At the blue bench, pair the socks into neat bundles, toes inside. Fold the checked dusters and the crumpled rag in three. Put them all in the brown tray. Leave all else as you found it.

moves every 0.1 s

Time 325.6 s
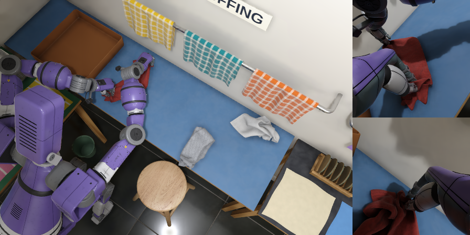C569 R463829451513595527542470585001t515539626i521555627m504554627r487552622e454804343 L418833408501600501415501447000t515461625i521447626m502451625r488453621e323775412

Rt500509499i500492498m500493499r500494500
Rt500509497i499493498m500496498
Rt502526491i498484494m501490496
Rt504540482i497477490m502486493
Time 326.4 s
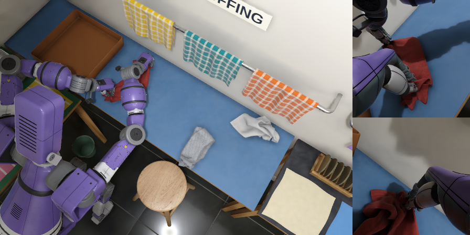C569 R463829451513595527542470585000t515540626i522552626m501550626r487547622e454804343 L418833408501600501415501447000t515461625i521447626m502451625r488453621e323775412

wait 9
R500496500501500500500
R500491500502500499500
R500486500502499499500
R500484500502499498500
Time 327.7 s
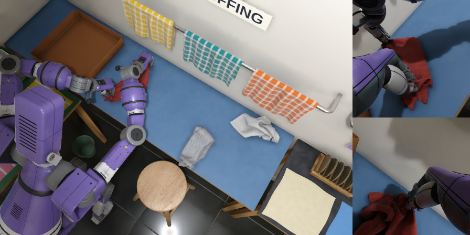C569 R463826451514595529541467585000t515540626i522552626m501550626r487547622e454803343 L418833408501600501415501447000t515461625i521447626m502451625r488453621e323775412

R499483500503499498500
R498485500503498498500
R497486501503497499500
R495488502503496499500
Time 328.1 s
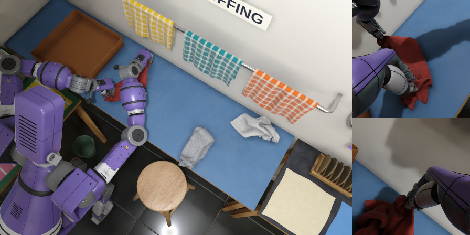C569 R462820452515593534538463585000t515540626i522552626m501550626r487547622e456802342 L418833408501600501415501447000t515461625i521447626m502451625r488453621e323775412

R492489504503495499500
R489490506503494499500
R487491509503493499500e498494502
R486493510503493499500
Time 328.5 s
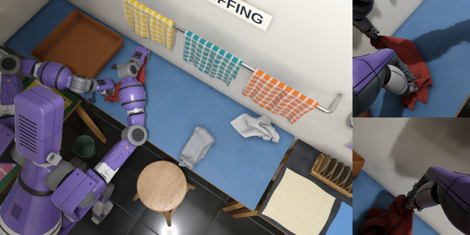C569 R458815454514591539531459586000t515540626i522552626m501550626r487547622e456800342 L418833408501600501415501447000t515461625i521447626m502451625r488453621e323775412

R487497511503493499500
R487501511503493500500
R489506512503493500500
R490509511503493499500t506545477
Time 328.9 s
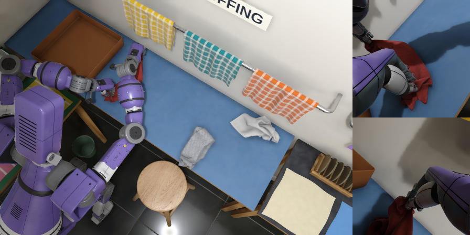C569 R453814458511590543523455587000t515540626i522552626m501550626r487547622e453800344 L418833408501600501415501447000t515461625i521447626m502451625r488453621e323775412

R493512507502495499500
R498512503501497500500
R501513501501498500500
R502514501
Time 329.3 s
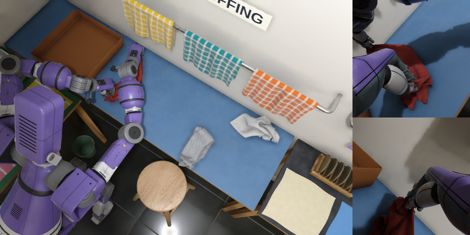C569 R451820461509588546517453587000t515540626i522552626m501550626r487547622e452802344 L418833408501600501415501447000t515461625i521447626m502451625r488453621e323775412

R502513500
R503510500
hold
R501502500
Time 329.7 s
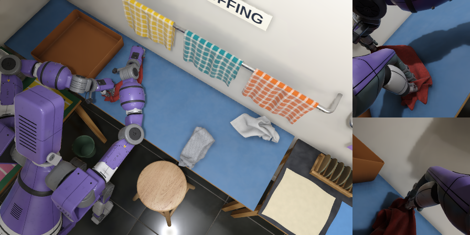C569 R452824461509588546516453587000t515540626i522552626m501550626r487547622e452805344 L418833408501600501415501447000t515461625i521447626m502451625r488453621e323775412

hold
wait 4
R501502500
R501503500t504535484i497481491m503492495r500505500
R501504500t502508495i499501498m502508498r500513501
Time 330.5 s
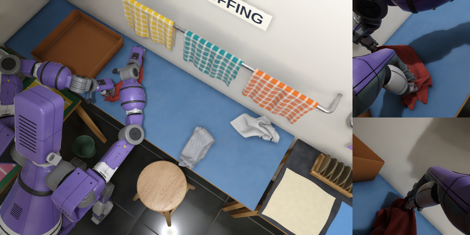C569 R452824461509588546516453587000t515541626i522552626m502551626r487547622e452805344 L418833408501600501415501447000t515461625i521447626m502451625r488453621e323775412

R501503501t500484499i499517500m501518500r499523502
R501503501t500480499i499521499m501519499r500524501
R501503500t500474499i499521499m502517500r501515499
R501504500t500487499i499510499m501509499r501507498
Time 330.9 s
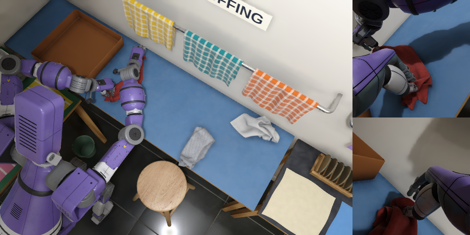C569 R452825461509588546516453587033t515524625i522572625m503571625r487573623e452806344 L418833408501600501415501447000t515461625i521447626m502451625r488453621e323775412

R501503500t500495500i499502500
hold
R500501500t500501500
Rt500501500
hold
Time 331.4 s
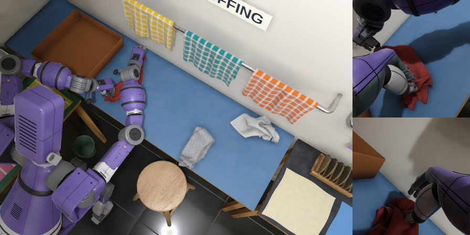C569 R453826461509588546516453587040t515519624i521574625m504575625r488575622e452806343 L418833408501600501415501447000t515461625i521447626m502451625r488453621e323775412

R500499500
R501491499499500500500
R502481498499499501500
R503472495498498501500
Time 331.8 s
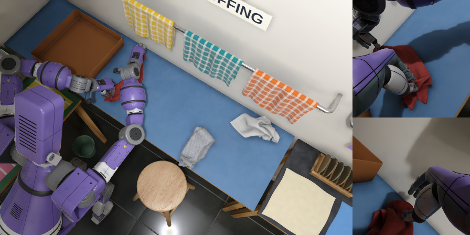C569 R453821460508589546516454587040t515519624i521574625m504575625r488575622e452804344 L418833408501600501415501447000t515461625i521447626m502451625r488453621e323775412

R504469492498498500500e511481497
R505472488497497500500
R507479485497496500500
R509486482497494501500
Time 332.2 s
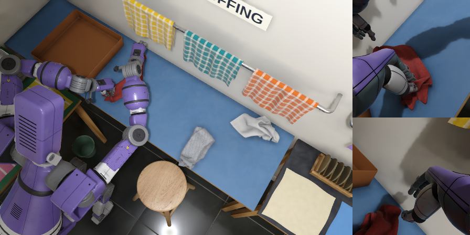C569 R455811455506590543511457590040t515519624i521574625m504575625r488575622e458798341 L418833408501600501415501447000t515461625i521447626m502451625r488453621e323775412

R512489478497493501500
R516490472496492500500
R517492469496492500500
R518493466496492500500
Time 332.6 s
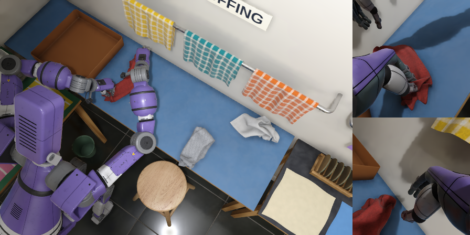C569 R461807443501592539502461592040t515519624i521574625m504575625r488575622e466797334 L418833408501600500415501447000t515461625i521447626m502451625r488453621e323775412

R518495465496492501500
R517496465496492501500
R516499466497492501500
R514500467497493500500
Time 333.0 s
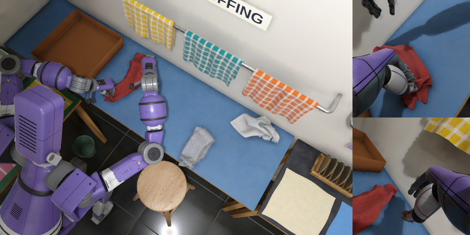C569 R468806428497594535491465593040t515519624i521574625m504575625r488575622e475799323 L418833408501600500415501447000t515461625i521447626m502451625r488453621e323775412

R512500467497493500500e515501476
R510501467497493500500e514500476
R509501467497493500500e513500475
R508501466497493500500
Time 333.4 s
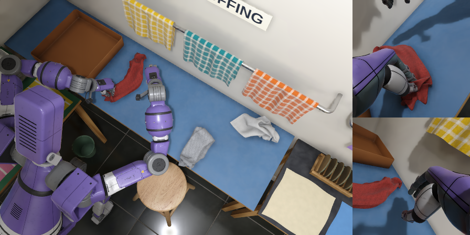C569 R471805414494595531482469593040t515519624i521574625m504575625r488575622e481799312 L418833408501600500415501447000t515461625i521447626m502451625r488453621e323775412

R506500467497493500500
R505500469497493500500
R504500472497494500500
R503501477498495500500
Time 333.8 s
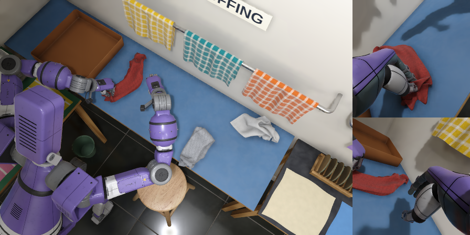C569 R473805402492596527474472592040t515519624i521574625m504575625r488575622e484800303 L418833408501600500415501447000t515461625i521447626m502451625r488453621e323775412

R502501483499496500500
R502501491
R500500497
R500500500
hold
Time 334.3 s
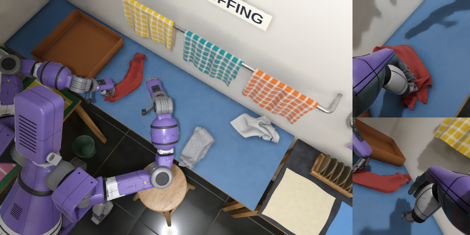C569 R473806398492596527471472592040t515519624i521574625m504575625r488575622e485801299 L418833408501600501415501447000t515461625i521447626m502451625r488453621e323775412

L500500500
L501496500
L502492500499499501500
L504486502499498502500
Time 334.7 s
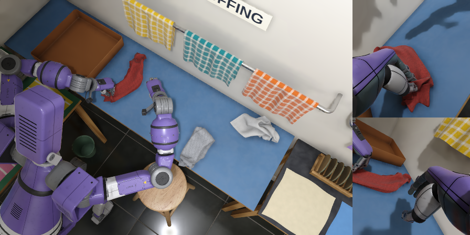C569 R473806398492596526471472592040t515519624i521574625m504575625r488575622e485801299 L418831408500600500415500447000t516461625i521447626m502451625r488453621e323774412

L505481504498497503500
L507480506498497503500
L508482507498496502500
L510483509499494502500
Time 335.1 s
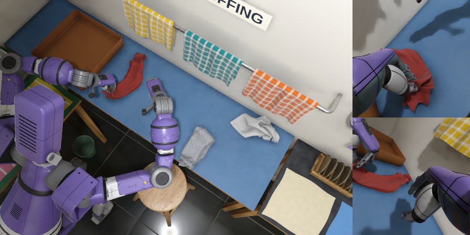C569 R473806398492596526471472592040t515519624i521574625m504575625r488575622e485800299 L420824410496600497418495443000t516461625i521447626m502451625r488453621e327770411

L512484511499492502500
L514486513499492502500e519488497
L515488515498492502500
L515493515498492502500
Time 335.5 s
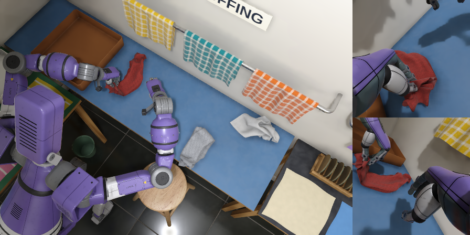C569 R473806398492596526471472592040t515519624i521574625m504575625r488575622e485801299 L425818414494600495424492435000t515461625i521447626m502451625r488453621e335766410

L515498515499492502500
L514500516499492502500
L514500518499492501500
L514501519498492501500
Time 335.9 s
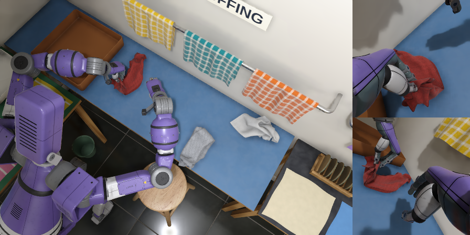C569 R473806398492596526471472592040t515519624i521574625m504575625r488575622e485801299 L431817421492599491432488427000t515461625i521447626m502451625r488453621e343766409

L514501519499492501500i497526487
L513502518499492501500t505461479
L513504517499492501500e519501495
L512507517498493501500e519502495
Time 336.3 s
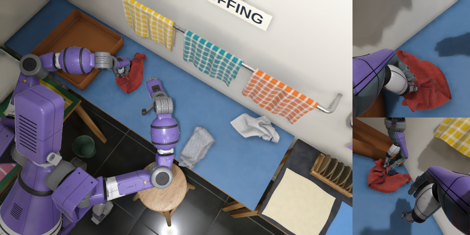C569 R473806398492596526471472592040t515519624i521574625m504575625r488575622e485801299 L437818428491599488441485421000t515460625i522447626m502451625r488453621e352767408

L512509517499493501500
L511511517499493501500
L509513516499493501500
L508514514498494501500
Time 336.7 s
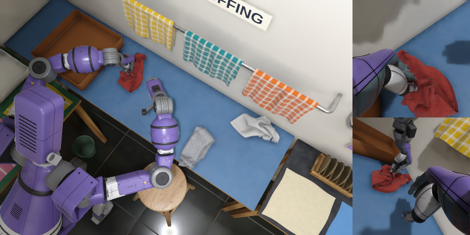C569 R473806398492596526471472592040t515519624i521574625m504575625r488575622e485801299 L442823436491598484451482415000t515460625i522447626m502451625r488453621e360770406

L506513511498496501500
L505511508499497501500
L503509507499497501500
L502506504
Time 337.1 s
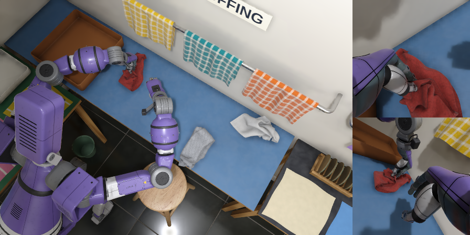C569 R473806398492596526471472592040t515519624i521574625m504575625r488575622e485801299 L444827439490598481456478413000t515460625i522447626m502451625r488453621e366774404

hold
hold
hold
L500500501t504466482i497523490m502507496r499498501
L501500503t502485493i499506496m502496499r499488501
